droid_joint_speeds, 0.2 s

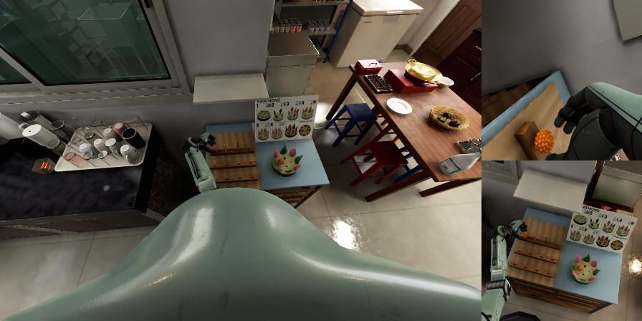R joints -22 24 63 -39 -60 17, 714 125 88, 6 -49 -87, 99 13 0, 44, tips 20 25 149, 31 87 150, 8 87 150, -14 48 79. Torso joints 789. Camera 97 -5 952, 50 -4 -86, -8 -100 0

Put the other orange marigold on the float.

[0.00, 0.03, -0.22, -0.07, 0.14, 0.14, 0.62, 0.000, 0.000, 0.000, 0.000, 0.000, 0.000, 0.000, 0.000, 0.000, 0.000, 0.000, 0.000, 0.000]
